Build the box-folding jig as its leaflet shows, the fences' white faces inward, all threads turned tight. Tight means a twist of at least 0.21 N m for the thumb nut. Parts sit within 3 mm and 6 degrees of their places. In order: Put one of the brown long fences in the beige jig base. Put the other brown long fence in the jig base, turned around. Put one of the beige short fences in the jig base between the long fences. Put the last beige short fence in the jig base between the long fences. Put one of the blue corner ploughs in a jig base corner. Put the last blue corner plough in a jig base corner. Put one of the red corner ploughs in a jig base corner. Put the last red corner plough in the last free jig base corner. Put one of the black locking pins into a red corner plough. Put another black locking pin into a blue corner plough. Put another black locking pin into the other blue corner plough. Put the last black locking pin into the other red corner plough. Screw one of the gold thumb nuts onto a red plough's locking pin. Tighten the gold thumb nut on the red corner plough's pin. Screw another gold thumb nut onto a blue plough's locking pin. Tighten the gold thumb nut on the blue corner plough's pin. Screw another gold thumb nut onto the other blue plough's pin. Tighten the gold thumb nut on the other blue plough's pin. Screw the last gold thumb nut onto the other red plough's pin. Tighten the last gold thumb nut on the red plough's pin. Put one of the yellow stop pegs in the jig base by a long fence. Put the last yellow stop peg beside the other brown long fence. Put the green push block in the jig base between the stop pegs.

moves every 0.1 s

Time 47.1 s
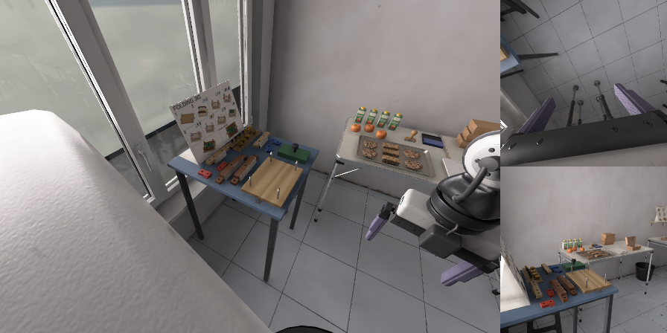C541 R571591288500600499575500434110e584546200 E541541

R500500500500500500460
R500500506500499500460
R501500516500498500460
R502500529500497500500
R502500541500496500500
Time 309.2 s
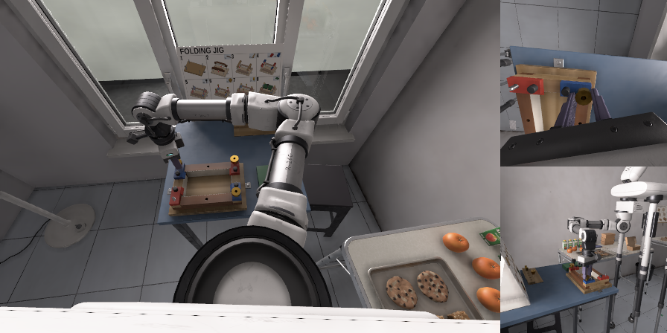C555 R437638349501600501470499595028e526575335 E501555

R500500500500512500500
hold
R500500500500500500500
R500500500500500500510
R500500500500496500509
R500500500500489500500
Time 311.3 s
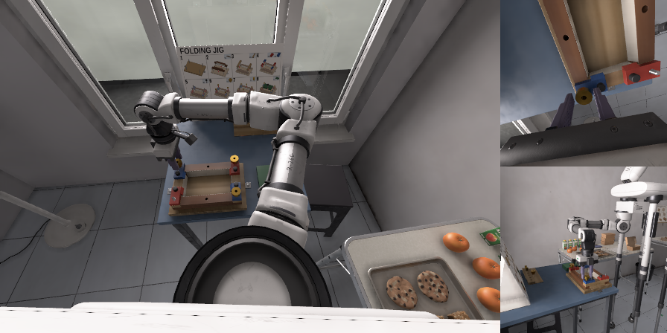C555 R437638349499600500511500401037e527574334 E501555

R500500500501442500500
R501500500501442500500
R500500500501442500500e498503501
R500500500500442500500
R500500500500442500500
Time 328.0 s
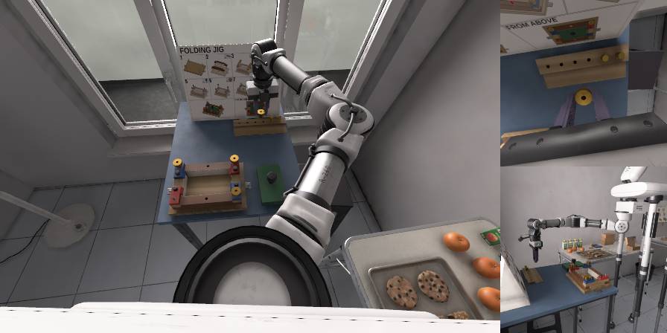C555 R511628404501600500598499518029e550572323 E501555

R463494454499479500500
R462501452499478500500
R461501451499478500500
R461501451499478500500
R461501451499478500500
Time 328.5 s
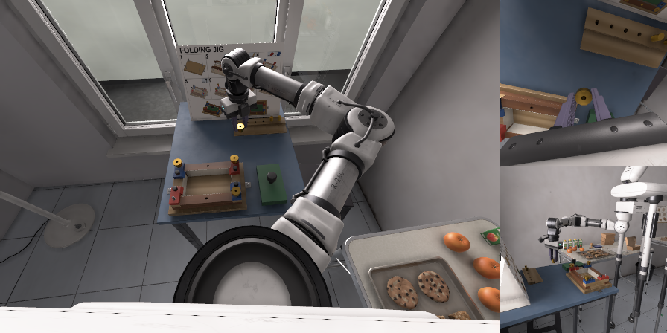C555 R490627379502600500583498555029e556571319 E501555

R461500451499478501500
R461500451500478501500
R461501451500478500500e492505507
R461501451499478500500
R460501451499478501500
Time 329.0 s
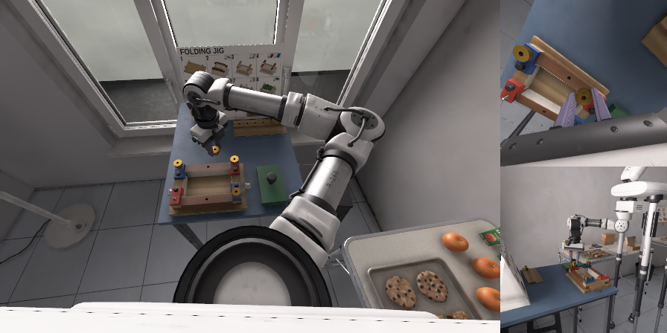C555 R469628353501600501554499584029e552573321 E501555

R461501452499478500500
R462500452499478500500
R462500452499478500500
R463501454500479501500
R467502458500481501500
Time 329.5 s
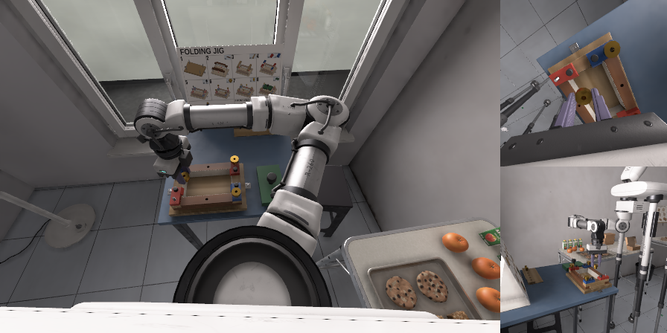C555 R447629327501600501516499599029e537573330 E501555

R475506468499486500500
R484509480499491500500
R492509491500495500500
R498507497
R500504499
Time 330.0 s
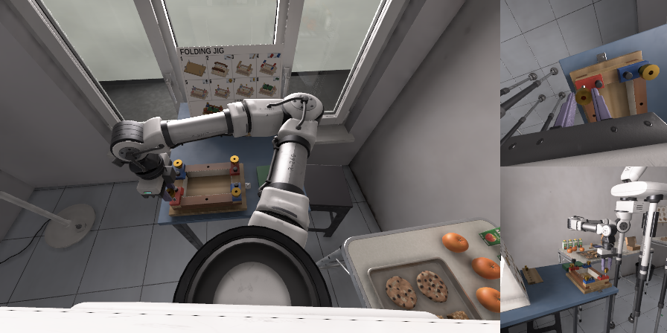C555 R439633317501600500500500600029e527574334 E501555

hold
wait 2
R500501500
R501502500
R501503500
R500504500
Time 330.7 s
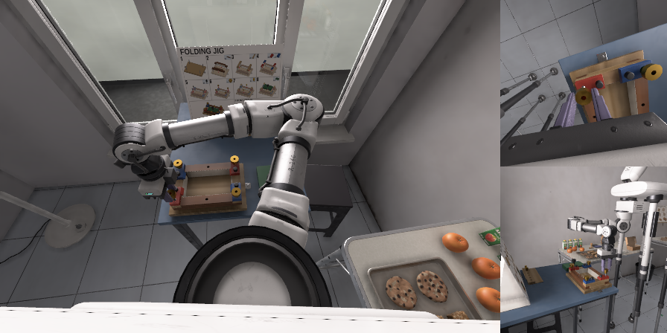C555 R440634317501600500500500600029e528575334 E501555

R500503500
R500502500
R500502500
R500502500
R500502500
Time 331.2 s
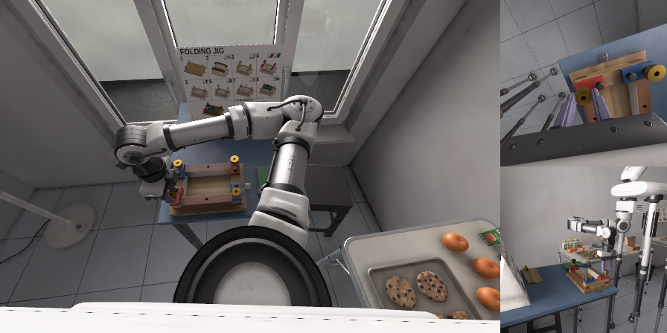C555 R440635317501600500500500600029e527575334 E501555

R500502500
R500503500
R500503500
R500502500
R500502500
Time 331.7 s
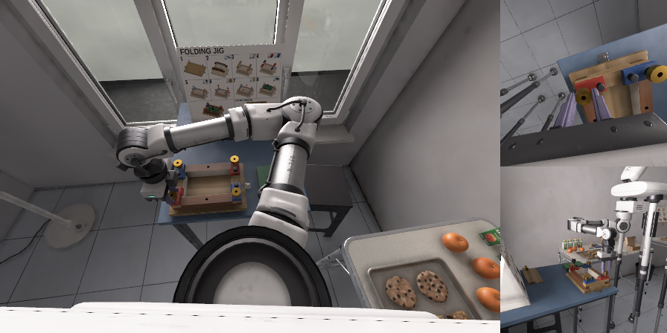C555 R440637317501600500500500600029e527576334 E501555

R500502500
R500500500
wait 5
R500500501500501500500
R500500501500507500500
R500500501500516500500
R500500501500533500500
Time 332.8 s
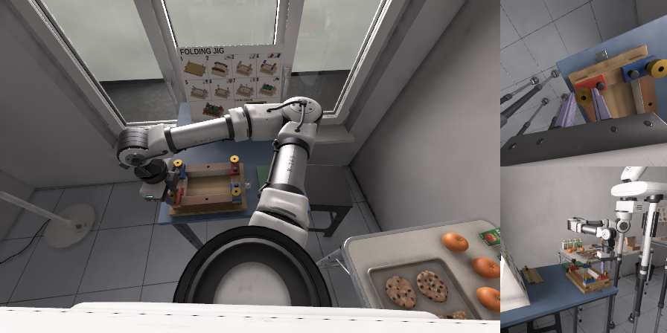C555 R440637317501600500512500599029e527576334 E501555

R500500501499549500500
R500500501499556500500e502504500
R500500501499557500500
R500500501499558500500e502506499
R500500501499558500500
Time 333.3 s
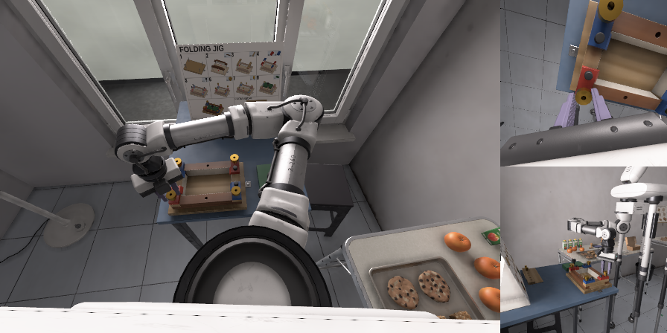C555 R440636317501600499590499544029e528577334 E501555

R499500501500558501500
R499500501500557501500
R499500501499557501500
R499500501499557501500e503506499
R499500501500557500500
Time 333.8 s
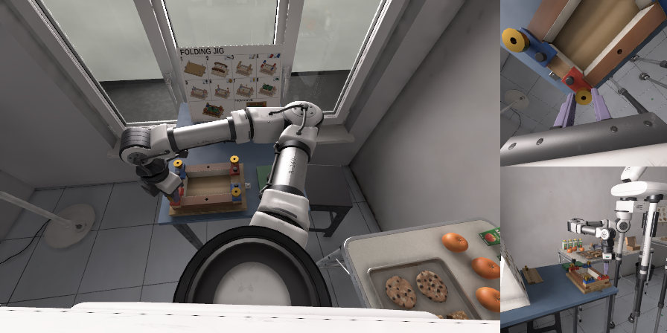C555 R440637317500600499581500441029e529579334 E501555

R499500501500557500500e502506500
R499500501499557500500
R499500501499557501500
R499500501500558501500e501505499
R499500501500558500500
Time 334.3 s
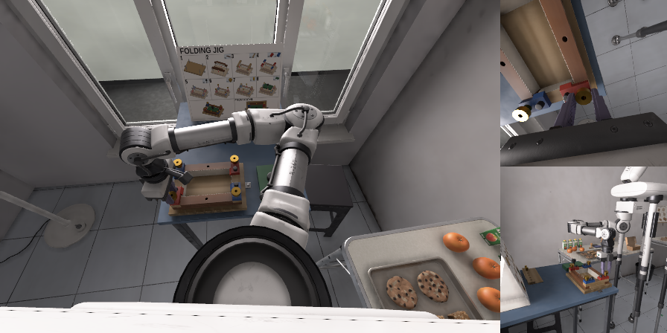C555 R440637317499600500486500401029e529581333 E501555

R499500501499557500500
R499500502499557500500
R499500502499557501500e499508499
R499500502500557501500
R499500502500557501500
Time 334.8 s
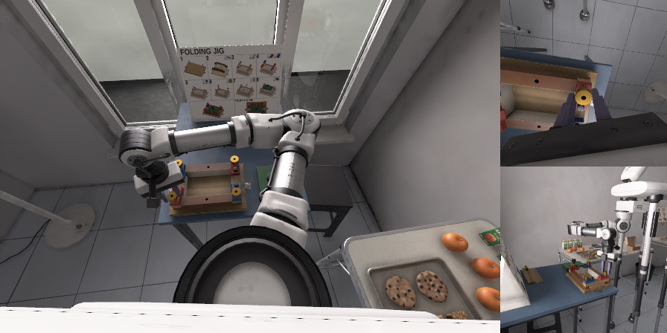C555 R440638317500600501406500465029e528584333 E501555

R500500502500557501500
R500500502500557500500e499507500
R500500502499557500500
R500500502499558501500
R500500502500554500500e499508499
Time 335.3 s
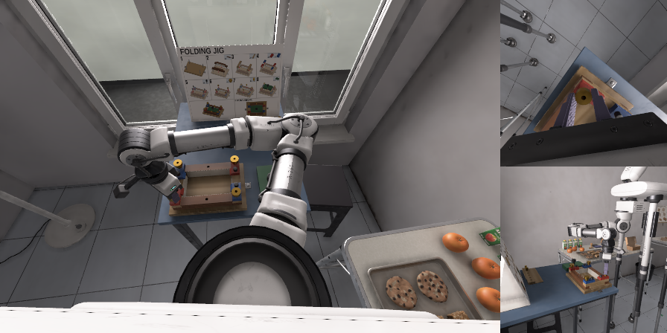C555 R440637317500600500425500566029e528587333 E501555

R500500502500533500500
R500500502500512500500
hold
hold
R500500500500500500500
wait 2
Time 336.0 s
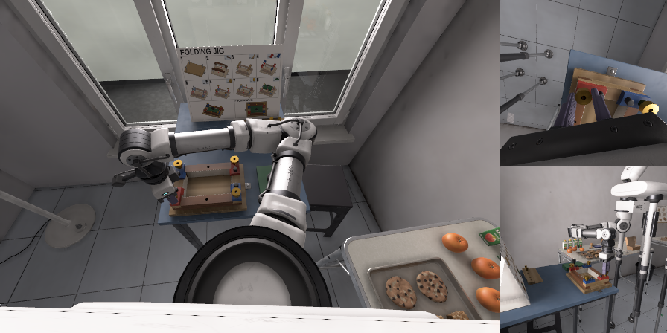C555 R440638317501600500448500586029e527589333 E501555

hold
R500500501500496500510
R500500502501488500508
R500500502501470500500
R500500502501452500500
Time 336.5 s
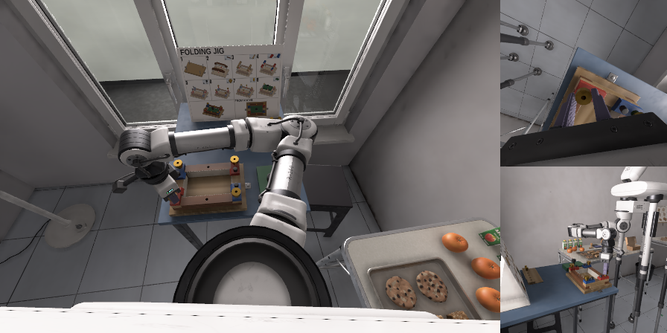C555 R440638317501600501424500565034e528588333 E501555

R500500502501443500500
R500500500501442500500
R500500499501442500500e501496500
R499500499501442500500
R499500500501442500500
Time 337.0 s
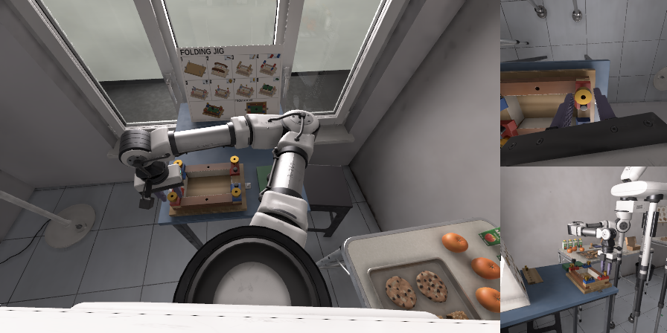C555 R439638317500600501408500462037e528585333 E501555

R500500500501442501500
R500500500500442501500e503498499
R500500500501442500500
R500500500501442500500
R500500499501442500500
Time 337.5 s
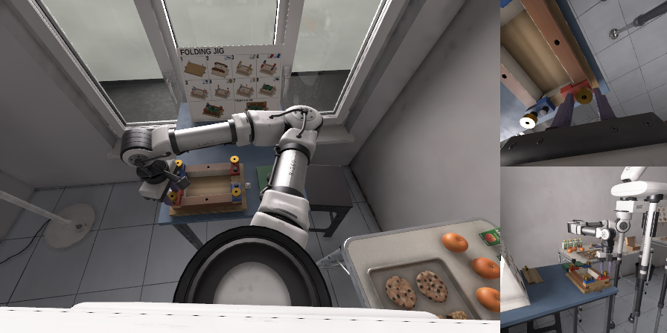C555 R439638317499600500492500400037e529582333 E501555

R500500500501443500500e500499500
R500500500500443500500
R500500500500442500500
R500500500501442500500
R500500500501442500500
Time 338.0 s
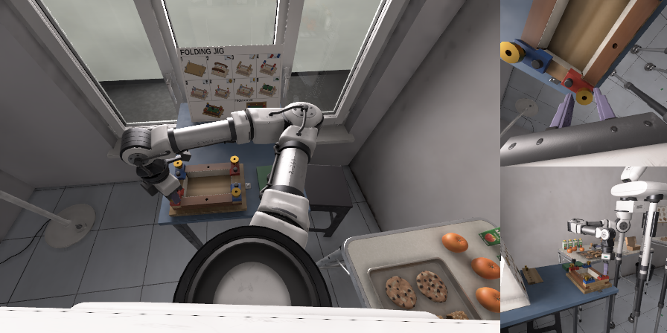C555 R439638317500600499584500447037e529579334 E501555

R500500500501442500500e498500500
R500500500501442500500
R501500500501443500500
R501500500500443500500e499497501
R500500500500442500500
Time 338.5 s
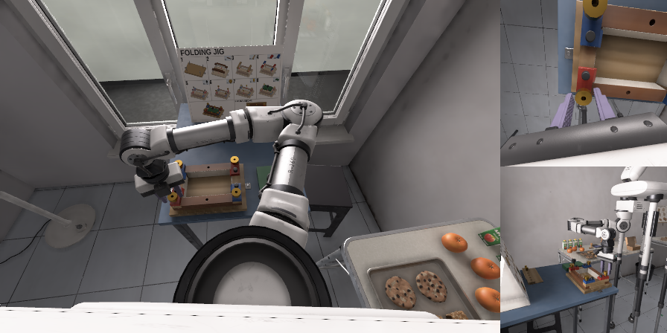C555 R440637317501600499587500550037e528577334 E501555

R500500500501442500500
R500499500501442500500
R500500500501442500500
R500500501501446500500
R500500500500467500500e500501500
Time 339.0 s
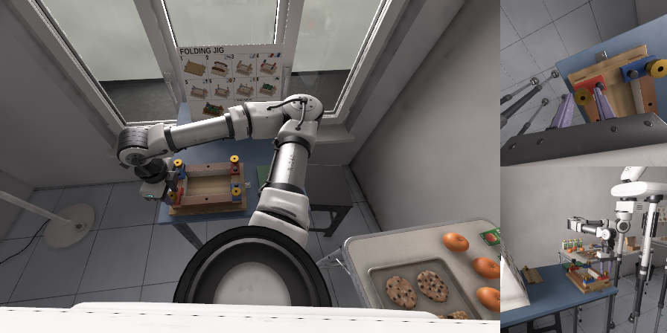C555 R440637317501600500502500600037e528575334 E501555

R500500500500488500500
R500500500
hold
R500500500500502500477
R500500500500507500500
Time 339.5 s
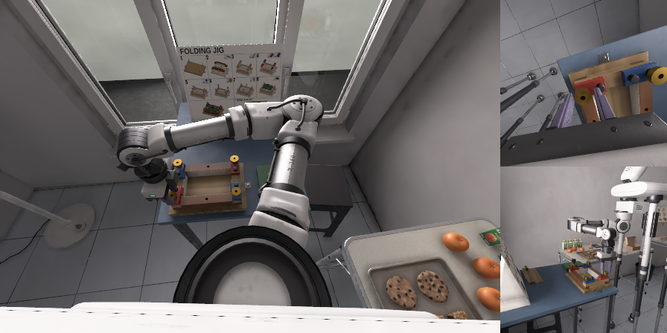C555 R440637317501600500500500600037e528575334 E501555

R500500500500516500500
R500500500499533500500
R500500500499549500500
R500500501500556500500
R500500501500557500500e501507499
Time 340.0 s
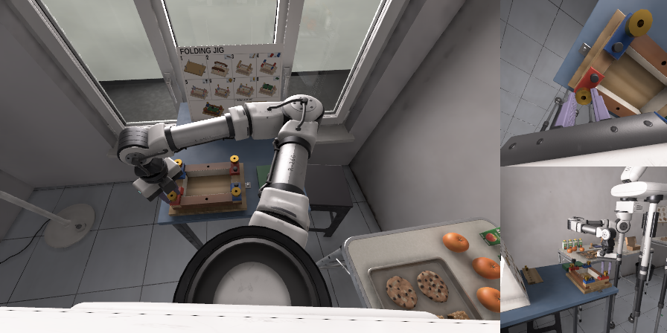C555 R440637317501600499570500572027e528575334 E501555

R500500501499558500500
R499500501499558500500
R499500501499558500500
R499500501499557500500
R500500501499557500500
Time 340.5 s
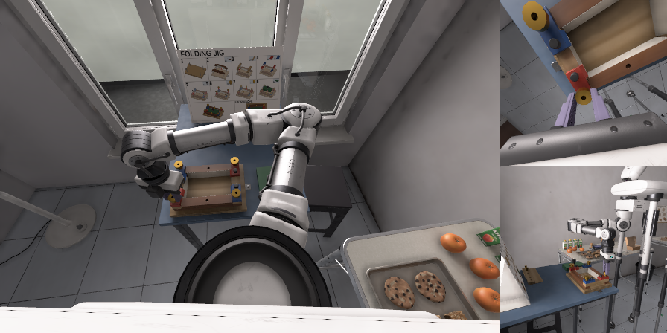C555 R440639317500600499596499472027e528580334 E501555

R499500501499558500500e502506500
R499500501499558500500
R499500501499557501500
R499500501500557500500e503505500
R499500501500558500500
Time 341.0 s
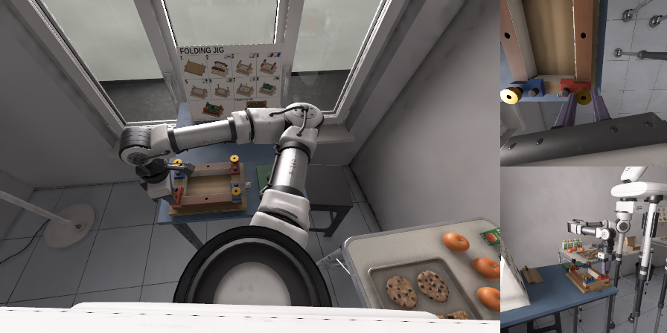C555 R440637317499600500520500402027e529580334 E501555

R499500501499558500500
R499500501499557500500e500504500
R499500501499557500500
R499500501499558501500e500507499
R499500501499558501500
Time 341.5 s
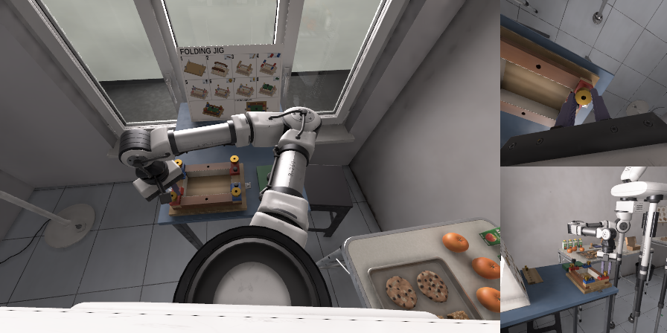C555 R440638317500600501422500437027e528583333 E501555

R499500502499557501500
R500500502499557501500e501507499
R500500502499558501500
R500500502499558501500
R499500501499558501500e499509499
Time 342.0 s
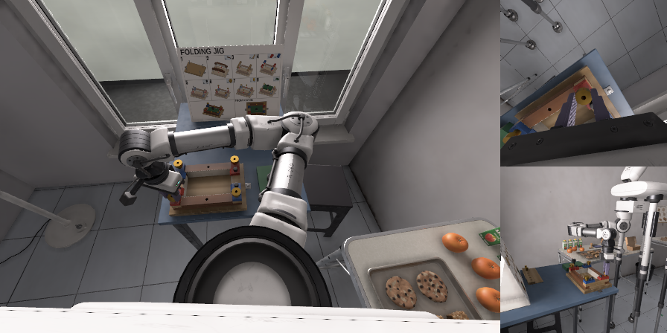C555 R440638317501600501408500539027e528586333 E501555

R500500502500557500500
R500500502500553500500
R500500502500534500500
hold
hold
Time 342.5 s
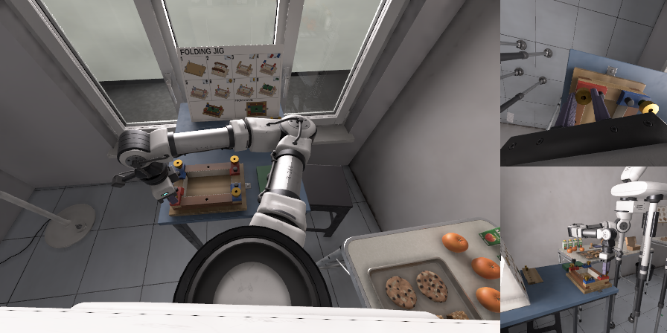C555 R440638317501600501449500586027e527588333 E501555

R500500502500500500500
R500500500
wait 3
R500500501500496500510
R500500502500489500500
R500500502500470500500
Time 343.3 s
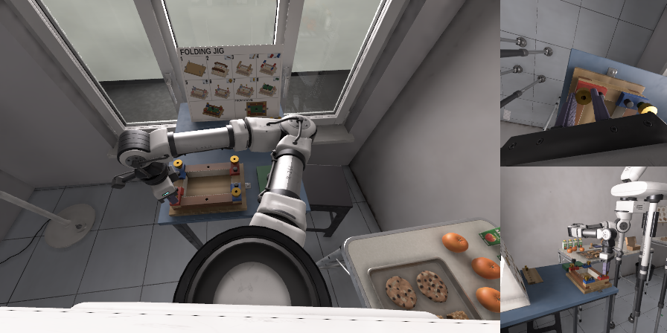C555 R440638317501600501442500582031e527588333 E501555

R500500501500452500500
R500500500500444500500
R499500499501442500500
R499500500501442501500e502498499
R500500500500442501500
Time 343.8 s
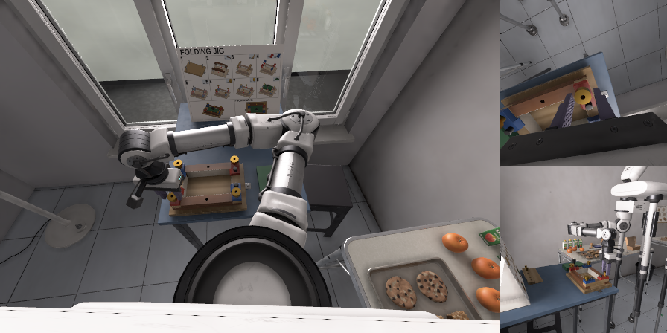C555 R439638317500600501400500495037e528585333 E501555

R500500500501442500500
R500500500501442500500
R500500499501442500500e501497500
R500500500501442500500
R500500500501442500500
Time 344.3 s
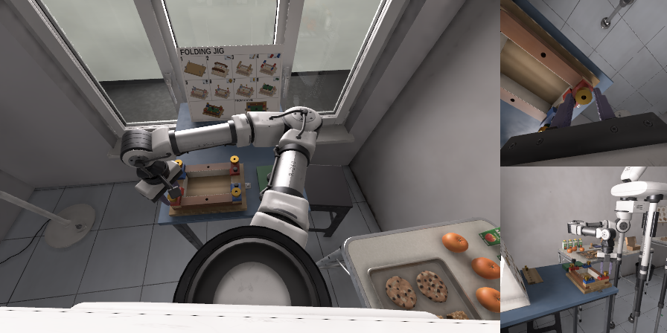C555 R439638317499600501459500409037e529582333 E501555

R500500500501442500500
R500500499500442500500e500499500
R500500500500442500500
R500500500501442500500
R500500500501442500500
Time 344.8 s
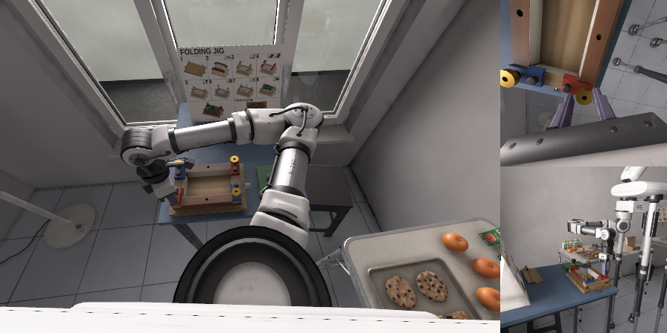C555 R439638317499600499562500422037e529580334 E501555

R500499500501442500500
R500500500500442500500e498500500
R500500500500442500500
R500501500501442500500
R501501500501442500500e500497501
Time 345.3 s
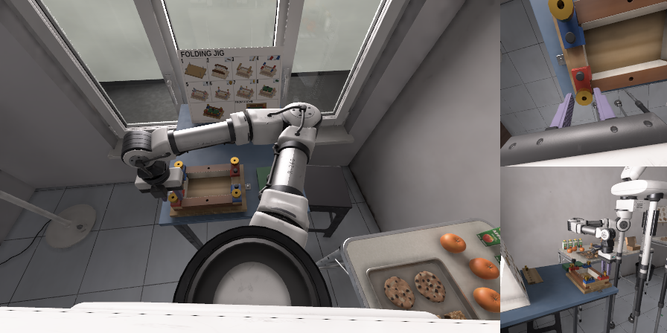C555 R440640317500600499598500520037e528579334 E501555

R501499500501442500500
R500499500501443500500
R500499500501442500500
R500501500500442500500e499500500
R500501500500446500500
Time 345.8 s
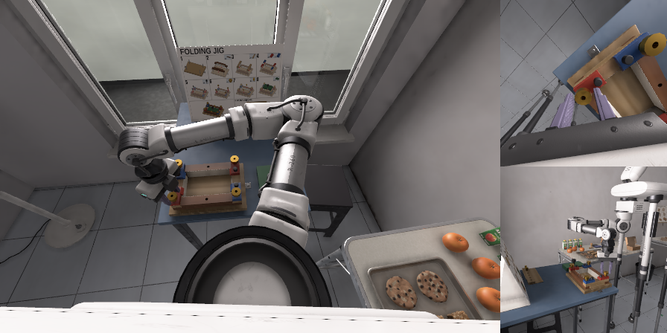C555 R440638317501600500527500596037e528576334 E501555

R500500500500467500500
R500500500501488500500
hold
R500500500
R500500500500502500477
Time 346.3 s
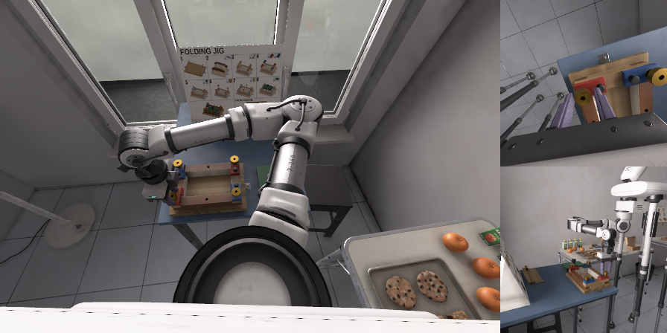C555 R440638317501600501497499600037e528575334 E501555

R500500500499507500500
R500500500499516500500
R500500500500533500500
R500500500500549500500e501503500
R500500501500556500500
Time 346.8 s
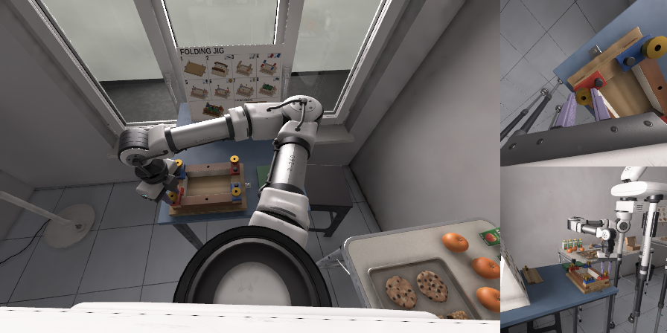C555 R440637317501600500544500590027e528575334 E501555

R500500501499557500500
R500500501499557500500e500505499
R500500501499558500500
R500500501499558500500
R499500501499558500500
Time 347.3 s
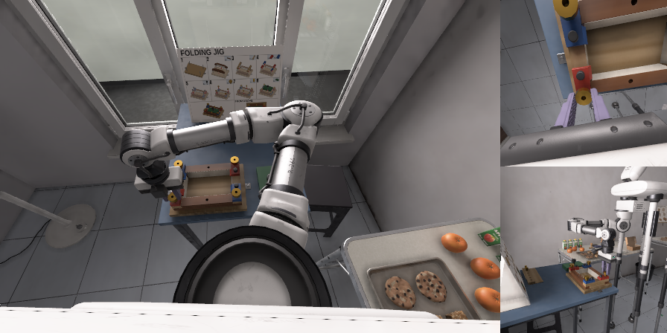C555 R440639317500600499600500504027e528579334 E501555

R499500501499557500500e503506500
R499500501499557501500
R499500501499558501500
R499500501499558500500e501505499
R499500501499557500500
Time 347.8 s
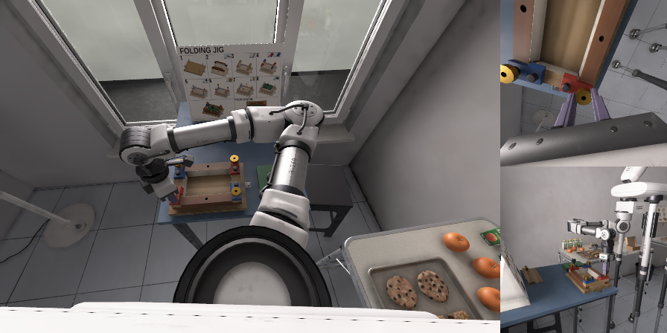C555 R440638317499600499550500413027e529580334 E501555

R499500501499557500500
R499500501499558500500
R499500501499558500500
R499500501499557500500e499508500
R499500502499557501500
